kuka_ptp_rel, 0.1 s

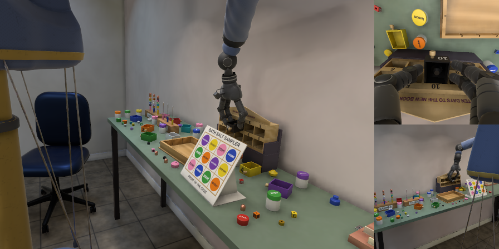R joints 81 85 -106 115 -58 -23 53, 565 -620 176, 22 -10 -97, 46 89 1, 57, tips 0 -40 177, 15 40 178, -15 40 178. Torso joints 920. Base. Camera -453 -1041 442, 81 53 -26, 55 -83 4

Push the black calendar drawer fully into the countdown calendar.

PTP_REL {A1 -0.07, A2 0.20, A3 0.02, A4 0.36, A5 -0.02, A6 -0.16, A7 0.12}
GRIP(58.8)
